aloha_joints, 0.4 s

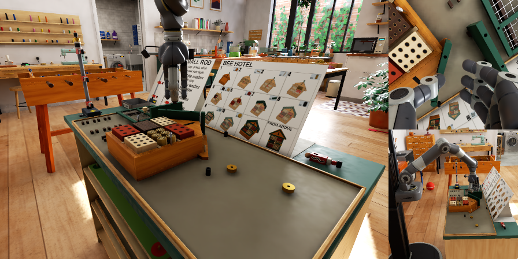R joints 2 48 31 87 -43 56 -21, 661 223 158, 6 6 -100, 71 70 8, 27, tips 0 -26 176, 30 24 178, 0 24 178, -30 24 178. Torso joints 767. Camera 186 -328 309, 67 65 -36, 69 -72 0
[0.028, 0.846, 0.543, 1.517, -0.753, 0.979, -0.371, 0.18, 0.000, -0.026, 0.176, 0.030, 0.024, 0.178, 0.000, 0.024, 0.178, -0.030, 0.024, 0.178, 0.767]

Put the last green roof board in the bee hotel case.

[-0.016, 0.937, 0.607, 1.361, -0.844, 1.115, -0.650, 0.18, 0.000, -0.026, 0.176, 0.030, 0.024, 0.178, 0.000, 0.024, 0.178, -0.030, 0.024, 0.178, 0.767]
